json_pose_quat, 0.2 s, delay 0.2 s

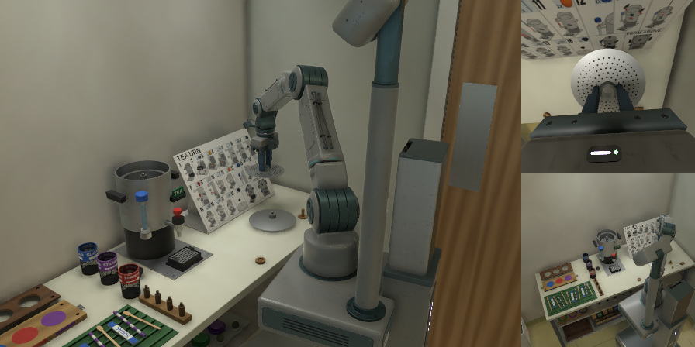R 457 -437 179, 0 0 -100, -18 -98 0, 30. Base. Camera -273 1097 842, 41 -83 -38, -90 -44 -1
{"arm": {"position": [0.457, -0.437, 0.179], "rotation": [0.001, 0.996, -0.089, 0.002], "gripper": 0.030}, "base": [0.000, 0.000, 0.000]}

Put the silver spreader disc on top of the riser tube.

{"arm": {"position": [0.498, -0.360, 0.233], "rotation": [-0.001, 0.996, -0.089, 0.002], "gripper": 0.021}}
